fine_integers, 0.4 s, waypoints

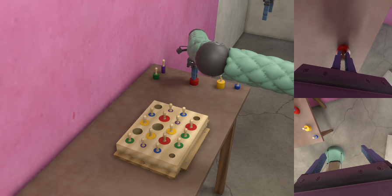R 635 -277 316, 0 0 -100, 14 -99 0, 110. L 843 46 45, 0 0 -100, 13 -99 0, 13. Camera 158 1380 942, 49 -66 -57, -81 -59 -1
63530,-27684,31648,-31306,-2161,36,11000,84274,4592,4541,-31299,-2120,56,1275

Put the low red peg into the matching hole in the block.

63510,-27634,31676,-31318,-2172,36,11000,83316,9897,9636,-31305,-2127,37,0
